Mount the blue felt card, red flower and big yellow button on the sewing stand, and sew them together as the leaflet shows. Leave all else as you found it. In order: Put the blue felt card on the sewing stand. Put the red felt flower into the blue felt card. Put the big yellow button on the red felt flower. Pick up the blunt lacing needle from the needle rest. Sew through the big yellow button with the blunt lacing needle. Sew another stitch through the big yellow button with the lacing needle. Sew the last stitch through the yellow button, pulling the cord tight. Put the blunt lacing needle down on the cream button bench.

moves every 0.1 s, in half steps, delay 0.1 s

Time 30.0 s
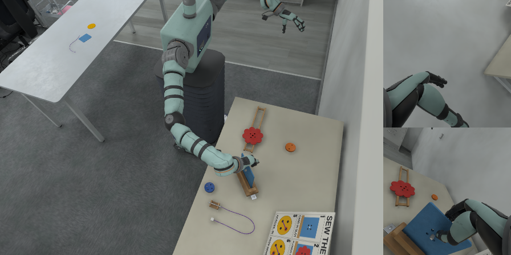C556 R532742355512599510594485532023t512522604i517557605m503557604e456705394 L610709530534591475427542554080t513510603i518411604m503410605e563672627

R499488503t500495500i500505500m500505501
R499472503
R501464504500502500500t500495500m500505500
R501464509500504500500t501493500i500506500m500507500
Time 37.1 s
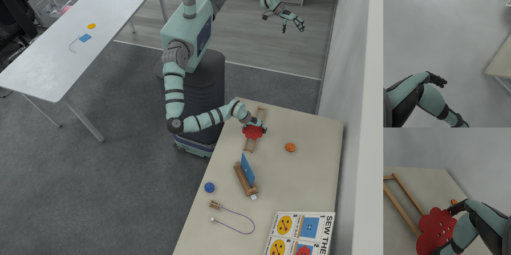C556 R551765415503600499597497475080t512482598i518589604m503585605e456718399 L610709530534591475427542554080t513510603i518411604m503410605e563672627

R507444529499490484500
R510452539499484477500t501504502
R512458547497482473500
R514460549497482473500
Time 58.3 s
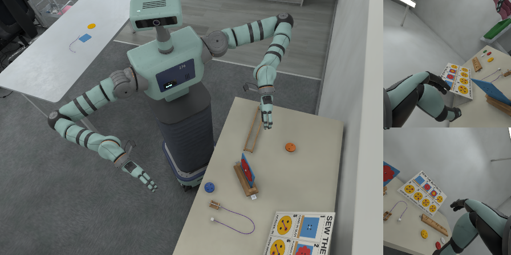C556 R431715331536587465563450441080t513477596i518601596m504602598e336689394 L551710388501591458497542591042t512488604i518433605m503434605e582670494

hold
hold
R501496504 L501498504
hold
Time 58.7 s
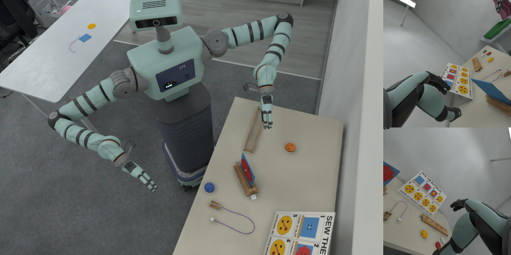C556 R431715331536587465563450441080t513477596i518601596m504602598e336689394 L551710388501591458498542591042t512488604i518433605m503434605e582670494

hold
R499498503
B503496500
B511486500
B520475500
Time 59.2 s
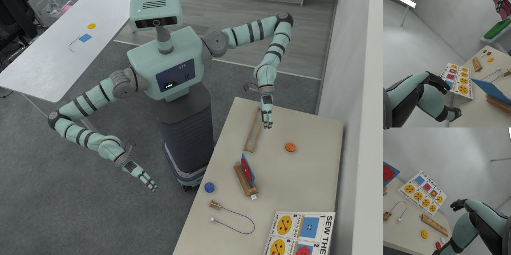C556 R432715331536587465563450441080t513477596i518601596m504602598e335689394 L551710388501591458498542591042t512488604i518433605m503434605e582670494

B528466501
B533459501
B535457501
B533460500
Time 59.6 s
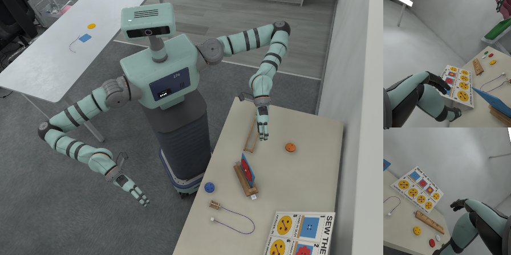C556 R424715314536587465563450441080t513477596i518601596m504602598e328689377 L544710371501591458498542591042t512488604i518433605m503434605e574670477

B528465500
B520474501
B511486501
hold
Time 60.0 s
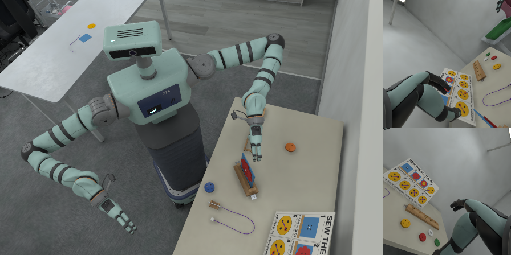C556 R415716295537587466563450441080t513477596i518601596m504602598e320689359 L535710352501591458497542591042t512488604i518433605m503434605e566670460

hold
hold
hold
hold
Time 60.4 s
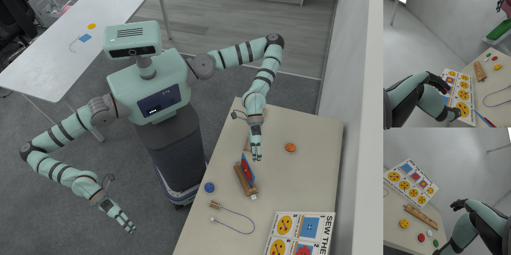C556 R416715296536586465563450441080t513477596i518601596m504602598e319689358 L536710353501591458497543590042t512488604i518433605m503434605e565670459

hold
hold
hold
hold
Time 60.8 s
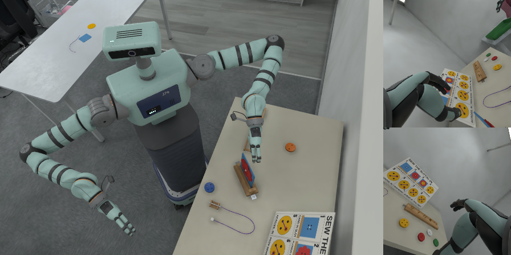C556 R415716294536587466563450441080t513477596i518601596m504602598e319689358 L535710352501591458497542591042t512488604i518433605m503434605e565670459

hold
hold
Rt500502502i500497503m500498501
Rt501506505i500492506m500494504
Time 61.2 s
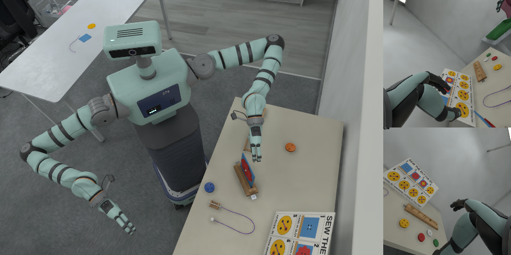C556 R416715295536587466563450441080t513477596i518601596m504602598e319689358 L535710352501591458497542591042t512488604i518433605m503434605e565670459

Rt501510506i500489507m500490506
Rt501510505i500490505m500490506
Rt499507503
hold
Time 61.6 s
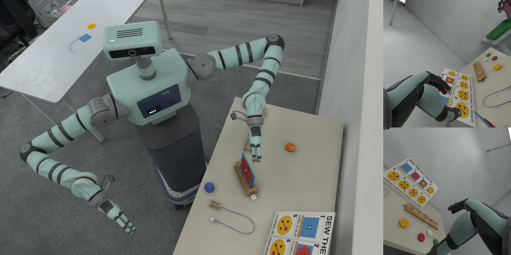C556 R416715295536587466563450441080t514486602i518591603m504593604e319689358 L535710352501591458497542591042t512488604i518433605m503434605e565670459

hold
hold
R526522485508506504500
R556548469515512512500
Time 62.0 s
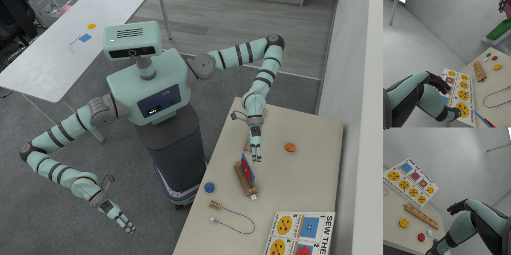C556 R416716294536587466563451440080t512489603i518589604m504590605e319689358 L535710352501591458497542591042t512488604i518433605m503434605e565670459

R572556464517514515500
R574556462519514514500
R573554465518514512500
R570552468516514513500t500501500m500499500
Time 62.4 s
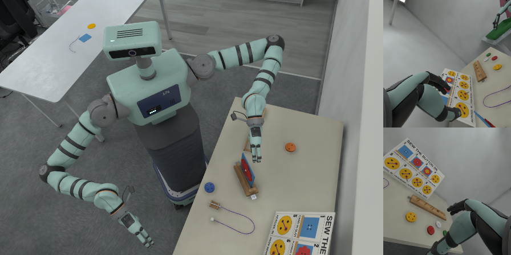C556 R431730286524594476560467427080t512489603i518589604m504590605e335703342 L535710352501591458497542591042t512488604i518433605m503434605e565670458

R571550466513512513500
R573550465513512513500t500501501i500498501m500498500
R574550462515512512500
R574548460514512510500t500502501i500498501m500498500
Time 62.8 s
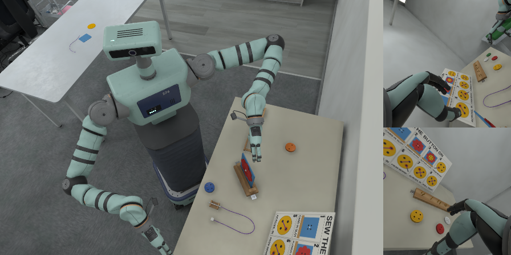C556 R447742278512598486556482419080t512490603i518588605m504589605e357712332 L535710352501591458497542591042t512488604i518433605m503434605e565670459

R575548461511510509500
R574548462511510509500t500502501i500498501m500498500
R569548463511510509500t500503501i500498501
R563552468508510509500t500502500i500499500m500498500
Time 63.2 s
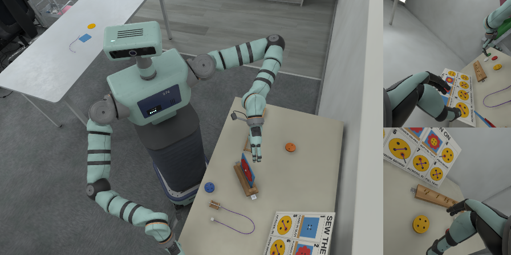C556 R463754269504600496550495414080t512493604i518586605m504587605e381715327 L535710352501591458497542591042t512488604i518433605m503434605e565670459

R542564479505506504500t500502501m500499500
R520568491501504502500t500506501i500498500m500498500
R506546498t500501500i500499500m500499500
R500518500t500504501i500497501m500498501
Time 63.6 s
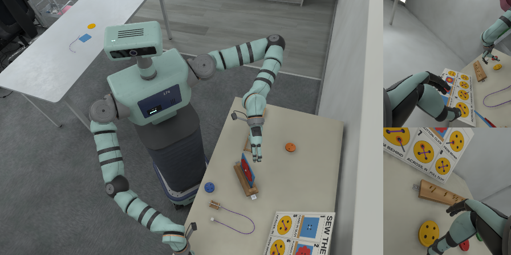C556 R472768265500600500546501411074t513497605i518583606m504585605e400715329 L536710352501591458497542591042t512488604i518433605m503434605e565670459

Rt500498499i500499500m500498500
Rt500502500i500498500
R497498502t500506501i500496501m500498500
Rt500498500i500501500m499500500
Ri500502499m500501500
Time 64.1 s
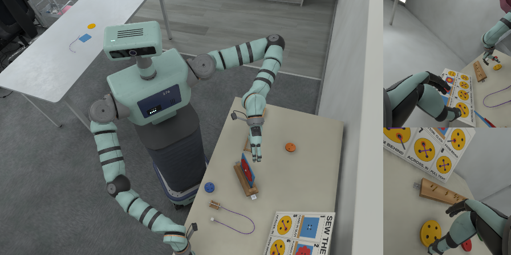C556 R472769265500600500546500411069t513500605i518581606m504582605e401716329 L535710352501591458497542591042t512488604i518433605m503434605e565670459

Rt500496499m500501500
hold
hold
hold
hold
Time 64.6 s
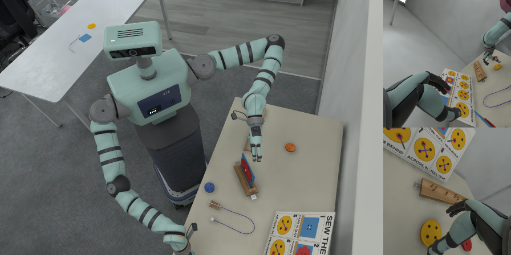C556 R472769265500600500546500411074t513496605i518583605m503583605e401716329 L535710352501591458497542591042t512488604i518433605m503434605e565670459

hold
R497496499
hold
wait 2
R494520502
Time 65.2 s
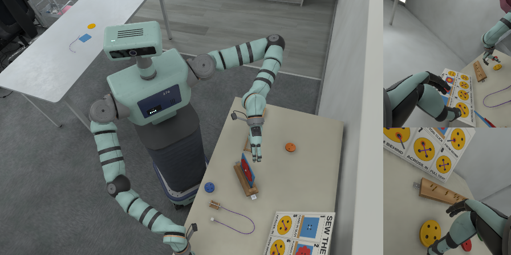C556 R471769265500600500546500411074t513496605i518583605m503583605e401716329 L535710352501591458497542591042t512488604i518433605m503434605e565670459

R494540502
R494540502
R494532502
R496522501
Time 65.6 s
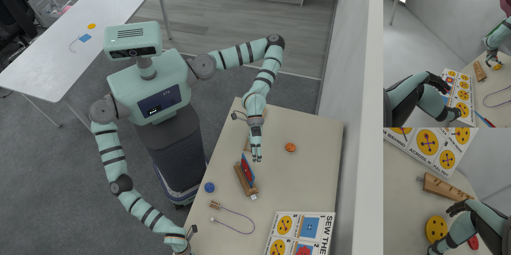C556 R471777264500600500546500411074t513496605i518583605m503583605e403718331 L535710352501591458497542591042t512488604i518433605m503434605e565670459

R498516501
R499508503
hold
R497498502
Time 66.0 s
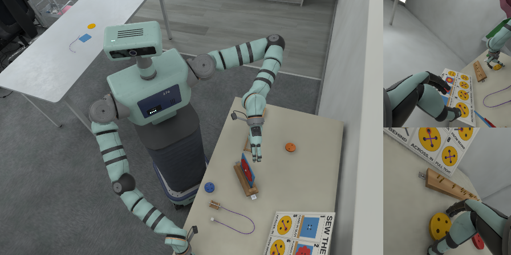C556 R471781264500600500546500411074t513496605i518583605m503583605e405719332 L535710352501591458497542591042t512488604i518433605m503434605e565670459

hold
hold
Rm500499500
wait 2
Rt500504500i500494500m500495500
hold
Rt500504500i500495500m500495500
Rt500503500i500494500m500495500
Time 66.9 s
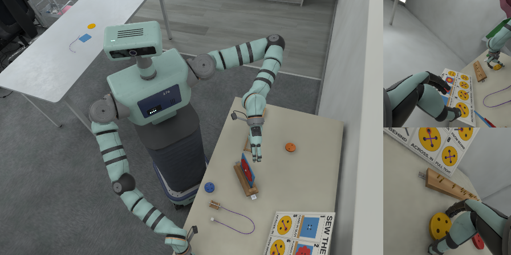C556 R471781264500600500546500411067t513499605i518578605m504580605e405719332 L535710352501591458497542591042t512488604i518433605m503434605e565670459

Rt500503500i500494500m500495500
Rt500503500i500495500m500495500
Rt500503500i500495500m500495500
Rt500503500i500495500m500495500
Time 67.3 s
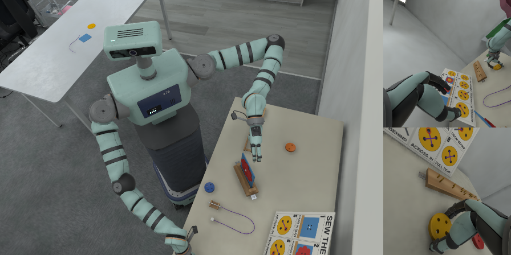C556 R471781264500600500546500411058t513503605i518572605m504575605e405719332 L535710352501591458497542591042t512488604i518433605m503434605e565670459

Rt500499500i500500501m500495500
Ri500501500m500495500
Rm500495500
Rt500499500i500501500m500495501
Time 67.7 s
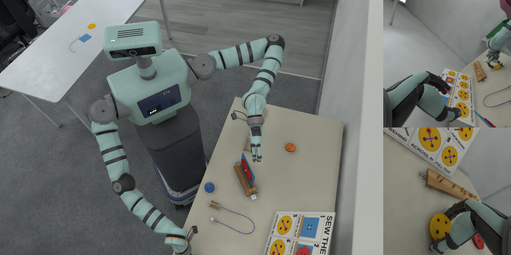C556 R471781264500600500546500411055t513502605i518571606m504570605e405719332 L535710352501591458497542591042t512488604i518433605m503434605e565670459

Rt500504500i500498500m500499500
Rt500513500i500493499m500498499
Rt501520499i500488499m500496499
Rt501520499m500494499
Rt501520499i499487499m500492499
Rt501520498
hold
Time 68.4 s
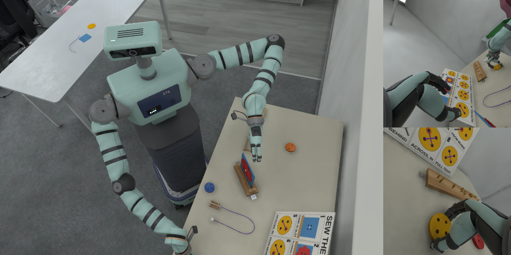C556 R471781264500600500546500411051t513505605i518569605m503568605e405719332 L535710352501591458497542591042t512488604i518433605m503434605e565670459

hold
R497484502
R497468502
R497448502
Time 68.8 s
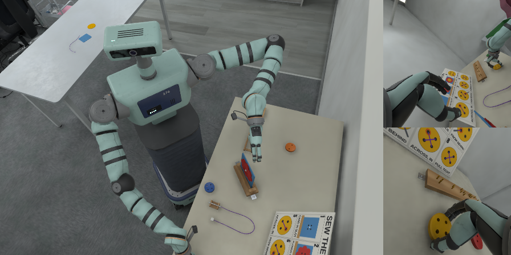C556 R471779264500600500546500411051t513504605i518569605m503568605e404719332 L535710352501591458497542591042t512488604i518433605m503434605e565670459

R498430504
R496422505
R488424508499496498500
R470434520493492493500e433492487
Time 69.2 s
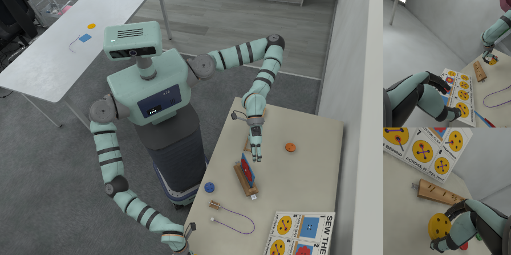C556 R470764265500600499547499412051t513504605i518569605m503568605e399716329 L535710352501591458497542591042t512488604i518433605m503434605e565670459

R451446535488488489500
R433456547483482485500
R421464555481478482500
R418468560481476482500
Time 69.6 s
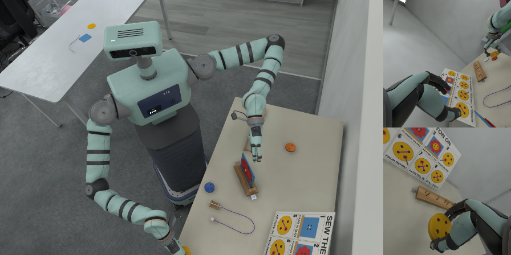C556 R459753272510599488555484418051t513505605i518569605m503568605e378717328 L535710352501591458497542591042t512488604i518433605m503434605e565670459

R418468560481476482500
R419468559481478482500
R421468558481478482500
R421468558478476481500
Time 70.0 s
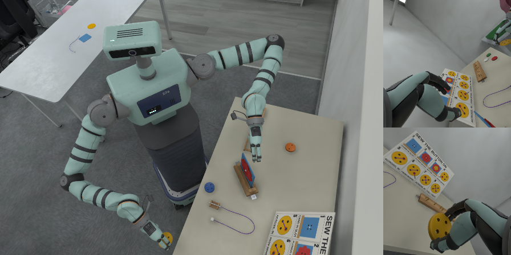C556 R444746283524594477564466431051t513504605i518569605m503568605e350717338 L535710352501591458497542591042t512488604i518433605m503434605e565670459

R426470555481478482500
R454482536488486489500
R485494513
hold
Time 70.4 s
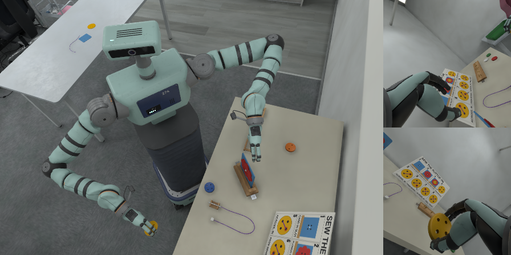C556 R430740294539586468568450446051t513504605i518569605m503568605e330710350 L535710353501591458497542591042t512488604i518433605m503434605e565670459

hold
hold
Rt499520498m501492498
B498503500
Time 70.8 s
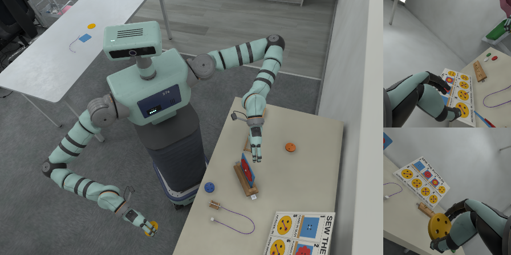C556 R430741293539587469568450446051t513504605i518569605m503568605e330710351 L535710352501591458497542591042t512488604i518433605m503434605e565670459

B491511500
B481522500
B472532500
Rt502521498 B466539500
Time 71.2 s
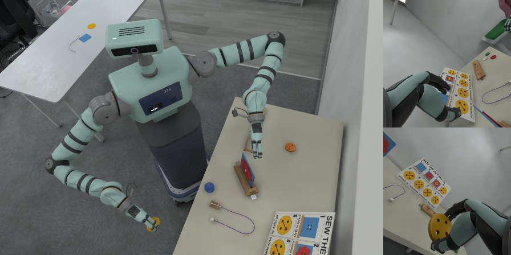C556 R433742300539587469568450446051t511504604i518568605m504567605e332710357 L538710359502591459497542591042t512488604i518433605m503434605e568670465

B464542500
B466541500
B471535500
B478526500
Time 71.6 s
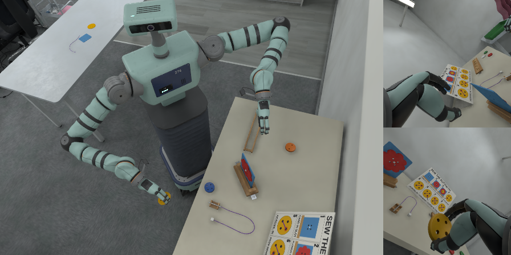C556 R443740325539586468568450447051t512504604i518568605m504567605e342710378 L548710384501590457497543590042t512488604i518433605m503434605e577670486

B487515500
hold
hold
hold
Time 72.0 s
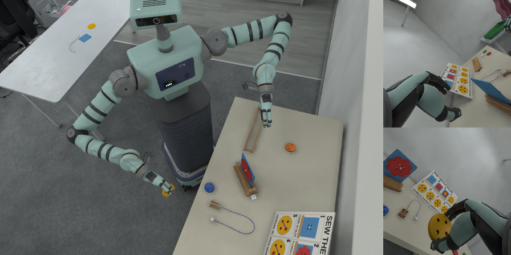C556 R445740331539586468568450446051t512504604i518568605m504567605e345710387 L551710389501591458497542591042t512488604i518433605m503434605e581670495

Rt503521498
hold
hold
hold
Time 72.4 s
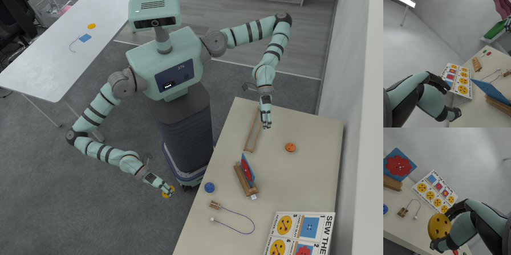C556 R445741330539587469568450446051t513504604i518569605m504567605e345710387 L551710389501591458497542591042t512488604i518433605m503434605e581670495

hold
hold
R519502507512504492500t500521498
R539504512526506485500
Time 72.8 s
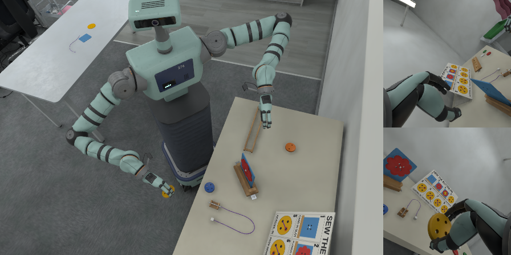C556 R446741330540587470567450445051t513504604i518569605m504567605e345710387 L550710389501591458497542591042t512488604i518433605m503434605e581670495

R547504512529506483500
R547504512529508483500
R545504513529508483500
R545506513529506483500
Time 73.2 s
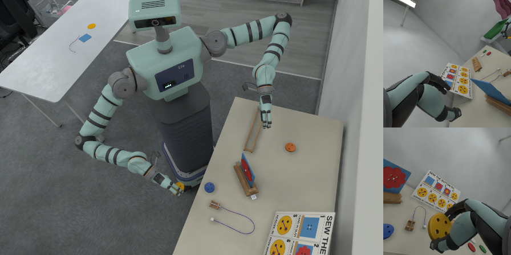C556 R457743333550586487557456431051t513504604i518569605m504567605e352717384 L551710389501591458497542591042t512488604i518433605m503434605e581670495

R545506513529506483500
R544506511529508483500
R547506512529508483500
R545508513529508483500
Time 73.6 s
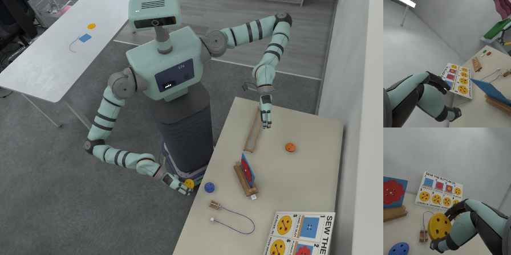C556 R467744336561580503548467419051t513504604i518569605m504567605e360724382 L550710389501591458497542591042t512488604i518433605m503434605e581670495

R545506513529508483500
R545506513529508483500
R545508513529508483500
R545508513529508483500
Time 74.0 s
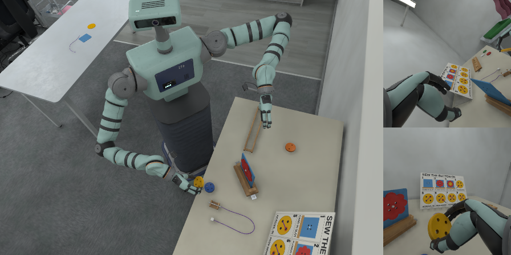C556 R478746339571569517540481410051t513504604i518569605m504567605e369731382 L551710389501591458497542591042t512488604i518433605m503434605e581670495

R545508513529508483500
R545508513529506483500
R545506513529506483500
R543508514529508483500
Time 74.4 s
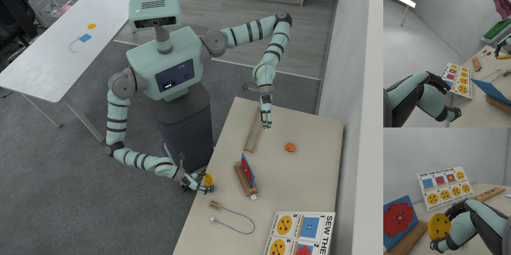C556 R489748342580553527534498406051t513504604i518569605m504567605e379737384 L551710389501591458497542591042t512488604i518433605m503434605e581670495

R543510514529508483500
R545508513529508483500
R545508513529508483500
R546508515529508483500
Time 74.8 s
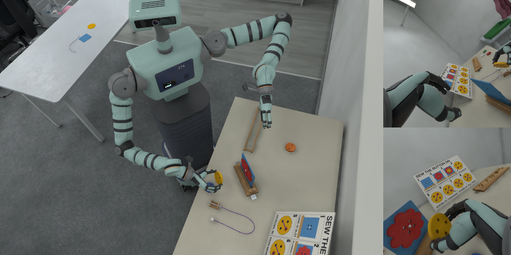C556 R500750345588535533529516406051t513504604i518569605m504567605e389743387 L551710389501591458497542591042t512488604i518433605m503434605e581670495

R544508516528508484500
R543508514528508484500
R542506513526508485500
R541502514523506487500
